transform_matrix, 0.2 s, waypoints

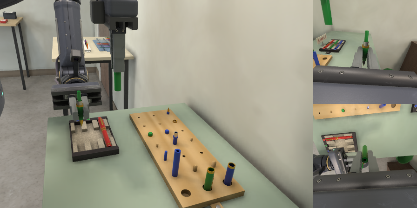R 446 -211 242, 0 0 -100, -1 -100 0, 13. L 370 -197 135, 0 -100 0, -100 0 -1, 10. Base. Camera 347 -657 374, 35 83 -43, 93 -36 6
right matrix: 1.000 -0.007 0.004 0.446 -0.007 -1.000 -0.001 -0.211 0.004 0.001 -1.000 0.242; gripper: 0.013
left matrix: -0.007 -1.000 -0.004 0.370 -0.001 0.004 -1.000 -0.197 1.000 -0.007 -0.001 0.135; gripper: 0.010
base: 0.000 0.000 0.000

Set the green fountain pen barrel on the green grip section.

right matrix: 1.000 -0.006 -0.001 0.405 -0.006 -1.000 0.000 -0.198 -0.001 0.000 -1.000 0.259; gripper: 0.000
left matrix: -0.006 -1.000 -0.003 0.370 -0.001 0.003 -1.000 -0.197 1.000 -0.006 -0.001 0.136; gripper: 0.000
